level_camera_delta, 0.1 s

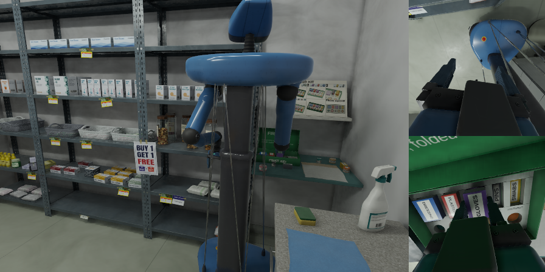R 616 537 1749, 5 99 16, 96 -1 -28, 46. L 87 577 1497, 0 100 0, 84 0 -55, 94. Base. Camera 594, 0 23 97, 100 -2 0

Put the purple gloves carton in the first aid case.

R499504500500500500497 L500500500 B500500500
